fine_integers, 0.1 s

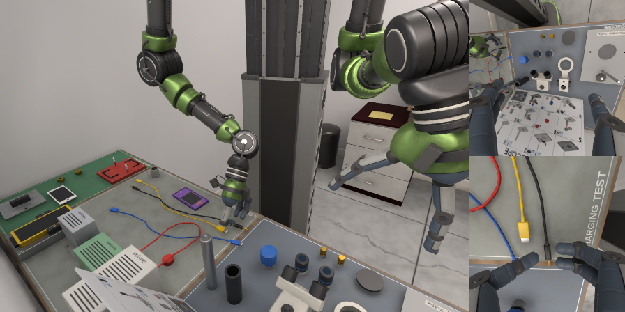R 170 -51 22, 0 0 -100, -99 10 0, 22, tips 0 -19 129, 12 20 130, -12 19 130. L 329 280 299, -5 -30 -95, 31 90 -30, 126, tips 0 75 145, 12 -74 147, -12 -74 147. Base. Camera 700 222 569, -78 -40 -48, -43 90 -5
17015,-5119,2217,21030,-23295,18,2182,0,-1945,12914,1152,1993,13031,-1152,1901,13048,32937,28048,29912,4951,30638,-4788,12610,0,7518,14543,1151,-7409,14653,-1151,-7409,14653,0,0,0

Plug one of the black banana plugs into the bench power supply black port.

17094,-5207,293,21060,-23288,5,1772,0,-1845,12914,1152,1693,13031,-1152,1701,13048,32932,28031,29916,4952,30640,-4781,12610,0,7519,14542,1152,-7410,14652,-1151,-7410,14652,-2,-6,0
